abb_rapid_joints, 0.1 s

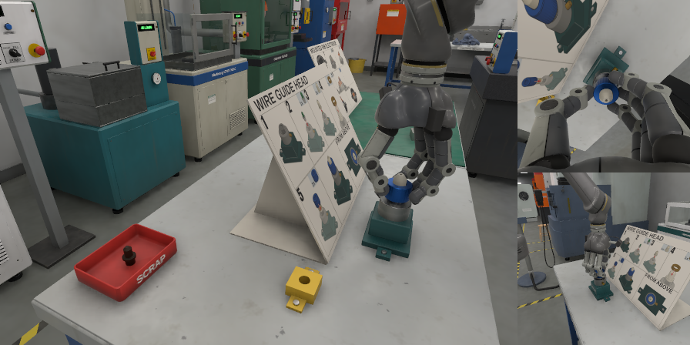R joints 3 48 -65 131 51 55 67, 262 -335 962, -1 1 -100, -96 28 1, 38, tips 0 -28 175, 30 17 176, 0 34 179, -30 18 176. Torso joints 862. Base. Camera 671 30 1236, -33 -83 -46, -93 37 0
MoveAbsJ [2.9,48.0,-64.8,131.3,51.2,55.3,66.9], vmax, fine, tool0;
g_MoveTo 38.0;
Set_thumb [0.0,-27.8,175.0];
Set_index [30.3,16.7,175.5];
Set_middle [0.0,33.6,178.7];
Set_ring [-30.3,17.9,175.8];
Set_torso [862.1];
Set_base [0.0,0.0,0.0];

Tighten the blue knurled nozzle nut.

MoveAbsJ [0.0,53.6,-69.4,131.4,54.4,61.6,89.0], vmax, fine, tool0;
g_MoveTo 23.2;
Set_thumb [0.0,-15.2,171.0];
Set_index [30.3,16.0,175.5];
Set_middle [0.0,18.0,175.1];
Set_ring [-30.3,18.1,175.9];
Set_base [-0.1,-0.1,0.0];
